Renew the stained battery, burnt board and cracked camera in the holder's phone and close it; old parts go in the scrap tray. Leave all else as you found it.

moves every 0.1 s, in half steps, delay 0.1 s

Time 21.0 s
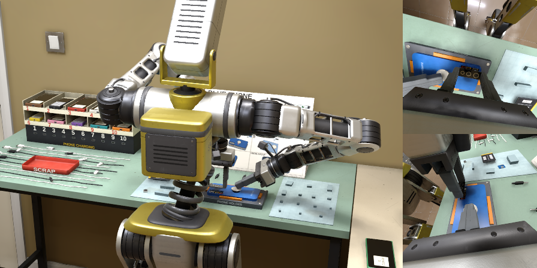C519 R532702693415552510511499599000e619638640 L516702691500600500404500528049e468601720

hold
hold
L500502500
hold
hold
L500502502
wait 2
R504506497 L478496502
R504486497497498492500 L451494500
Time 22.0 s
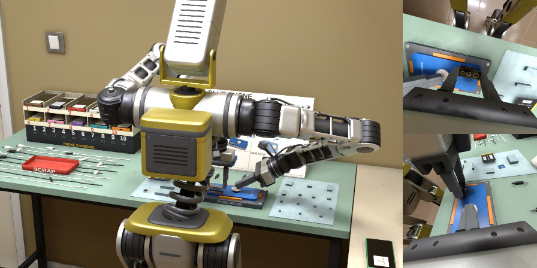C519 R532702693415552510511499599000e619637639 L515702691500600500404500528049e467600720

R500474498499494492500 L425496499
R504472497500488490540 L406504498
R510478498499478482540 L404518498e447490511
R516482497500468474540e497468539 L415530499e448516517
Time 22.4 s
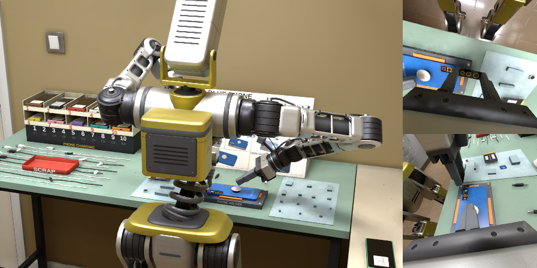C519 R533697692419558504505500600012e620633642 L498702691500600500404500528049e455596722

R523484494504458467540e492464546 L445542499e459550521
R529486493507452460540 L478548500e475566521
R531488493509450460524 L496536501e484552515
R531488493514450461500 L500520500502500500500e491534508
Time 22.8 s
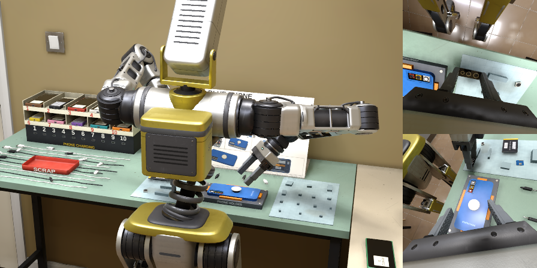C519 R539694691440578483472499596091e618625652 L488711690500600499404500527049e448608727

R531488491518450462500 Le490524504
R531488493521450466500 L502504500
R532486495525450467500 L500504500e485518505
R532486495527450469500 L500502500500500500510e483518505
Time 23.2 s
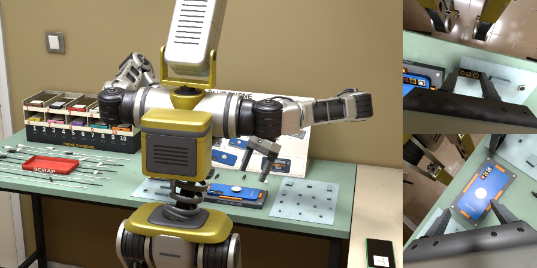C519 R546691689472594478437499578092e615618658 L488713691500600500404500527049e446612728

R530488495528452473500 L500502500500500500508
R528490495529456479500
R524492496524466486500 L500500500
R516494497516476489500
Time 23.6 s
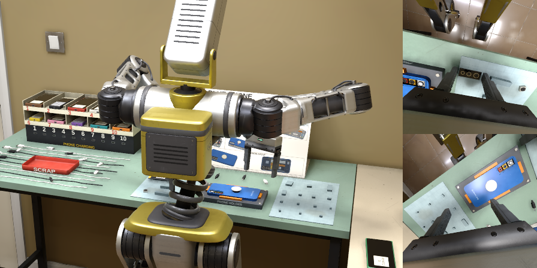C519 R553688688497600496413499549092e616614656 L488713691500600500404500527057e445613728

R508496499509486494500
hold
hold
hold
